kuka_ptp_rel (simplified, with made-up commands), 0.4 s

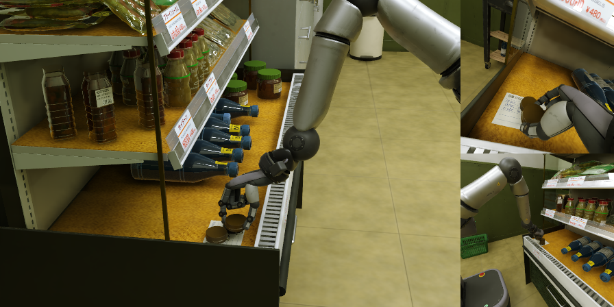R joints 131 13 13 118 11 30 8, 516 -82 593, 15 41 -90, 94 -34 0, 23, tips 13 14 105, 12 63 105, 5 38 53, -8 36 47. Torso joints 481. Camera 358 817 1169, 16 -89 -43, -99 -17 -2

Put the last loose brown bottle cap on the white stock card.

PTP_REL {A1 -2.49, A2 -3.46, A3 1.78, A4 -3.52, A5 1.59, A6 -0.73, A7 0.05}
GRIP(8.3)
